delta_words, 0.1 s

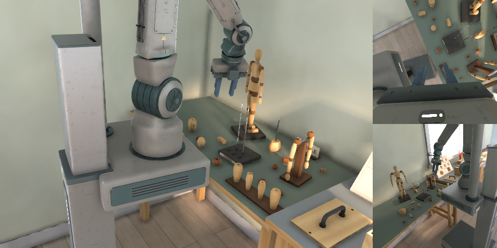R 145 370 1089, -7 96 27, 97 0 24, 42. Base. Camera 703, 2 41 91, 100 -4 0

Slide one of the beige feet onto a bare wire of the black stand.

R left 9 down 12 away 41 tipaway 2 ccw 9 tipleft 1
